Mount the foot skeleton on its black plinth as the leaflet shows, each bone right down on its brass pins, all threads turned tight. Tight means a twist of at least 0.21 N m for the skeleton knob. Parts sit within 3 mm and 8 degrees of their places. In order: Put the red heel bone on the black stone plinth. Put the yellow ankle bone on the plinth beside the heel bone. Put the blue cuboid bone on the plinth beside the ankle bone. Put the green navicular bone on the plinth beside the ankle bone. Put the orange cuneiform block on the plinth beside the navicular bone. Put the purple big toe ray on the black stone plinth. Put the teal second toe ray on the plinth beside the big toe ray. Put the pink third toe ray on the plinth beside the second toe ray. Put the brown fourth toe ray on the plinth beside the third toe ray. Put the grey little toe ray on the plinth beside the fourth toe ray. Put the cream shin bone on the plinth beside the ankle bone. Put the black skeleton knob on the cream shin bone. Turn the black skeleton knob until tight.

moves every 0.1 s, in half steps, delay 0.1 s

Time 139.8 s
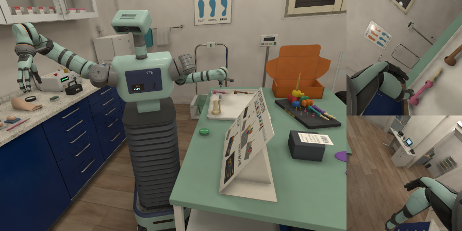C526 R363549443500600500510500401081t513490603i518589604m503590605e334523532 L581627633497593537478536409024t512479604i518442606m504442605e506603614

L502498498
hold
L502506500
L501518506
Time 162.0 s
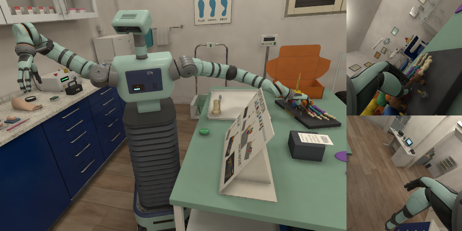C526 R364549443500600500510500401081t513490603i518589604m503590605e334523532 L677633521544590503411543515005t513470604i517452605m503453605e582587571

hold
hold
L498496500500500502500
L500498500
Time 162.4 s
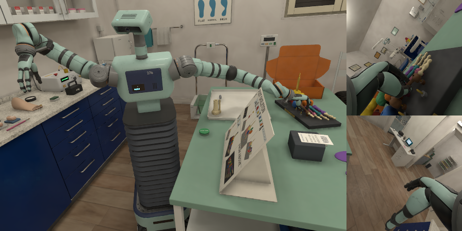C526 R364549443500600500510500401081t513490603i518589604m503590605e334523532 L677634521544590503411543515005t513470604i517452605m503453605e582587571

L500502502
L498504502
L498506502
L498508502
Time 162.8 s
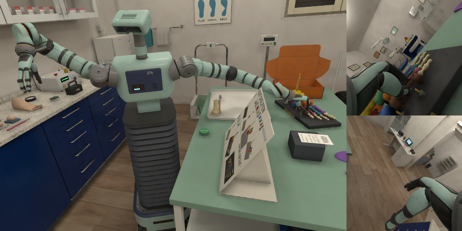C526 R364549443500600500510500401081t513490603i518589604m503590605e334523532 L677635521543590503411542515005t513470604i517452605m503453605e582588570

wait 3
L500500502t500492498i500506498m500503499
Lt500497499i500503499m500501499
Lt500501500i500499500m500499500
Lt500501500i500499500m500499500
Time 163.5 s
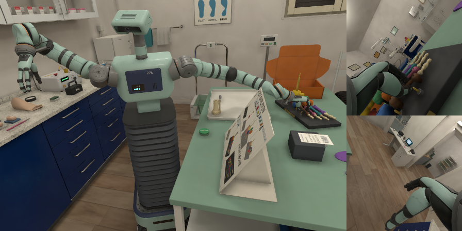C526 R363549443500600500510500401081t513490603i518589604m503590605e334523532 L677636521544590503411543515005t513470604i517452605m503452605e582589570

Lt500502500i500498500m500498500
Lt500502500i500498500m500498500
Lt500503500i500497500m500496500
Lt500501500
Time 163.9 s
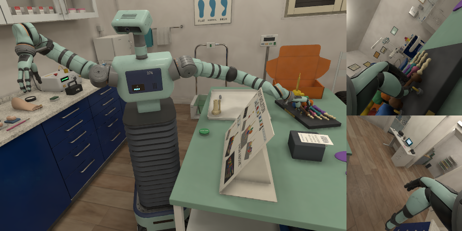C526 R363549443500600500510500401081t513490603i518589604m503590605e334523532 L677636521543590503411543515010t513472604i517449606m503451605e582589570

Lm500496501
Lm500496501
hold
L498498502
hold
